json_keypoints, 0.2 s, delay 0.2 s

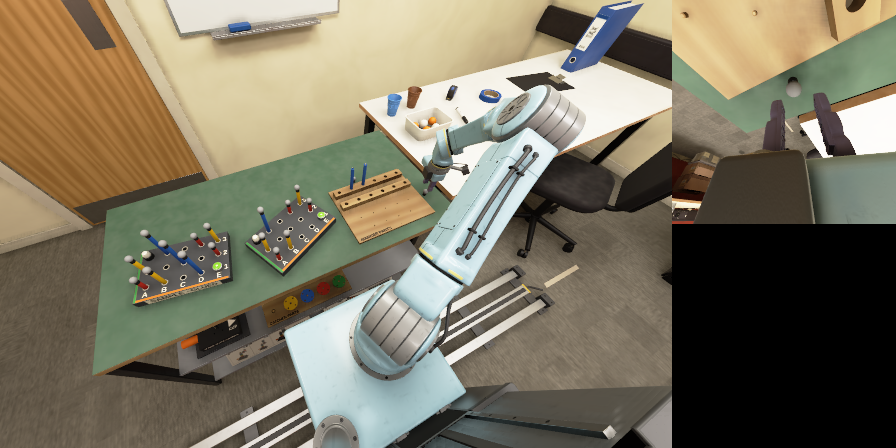R 422 -422 53, 0 -1 -100, 96 -26 0, 30. Camera 5 154 698, 52 -25 -81, -43 -90 0
{"arm": {"points": [421.9, -420.8, 172.9, 398.1, -415.1, 52.8, 446.4, -428.2, 53.0]}}

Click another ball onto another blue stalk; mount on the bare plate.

{"arm": {"points": [423.1, -420.5, 147.2, 399.3, -414.7, 27.1, 447.5, -427.9, 27.3]}}
